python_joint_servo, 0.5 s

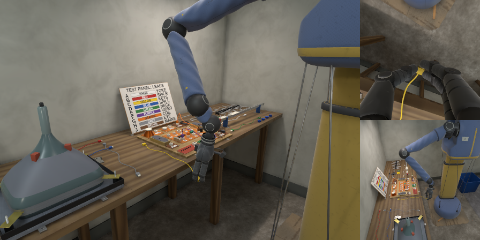R joints 47 65 -113 113 -37 -47 94, 324 -456 690, 3 -17 -99, 87 50 -6, 7, tips 0 -17 177, 15 9 177, -15 17 179. Torso joints 922. Base. Camera 960 195 1232, -59 -75 -29, -78 62 0
arm.servo_j([0.815, 1.138, -1.978, 1.977, -0.644, -0.812, 1.648])
arm.gripper.move(0.007)
arm.move_thumb(0.000, -0.017, 0.177)
arm.move_index(0.015, 0.009, 0.177)
arm.move_middle(-0.015, 0.017, 0.179)
torso.move(0.922)
base.move(0.000, 0.000, 0.000)

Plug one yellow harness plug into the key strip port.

arm.servo_j([0.765, 1.002, -1.989, 1.874, -0.723, -0.950, 1.774])
arm.gripper.move(0.000)
arm.move_thumb(0.000, -0.012, 0.175)
arm.move_index(0.015, 0.008, 0.177)
arm.move_middle(-0.015, 0.010, 0.176)
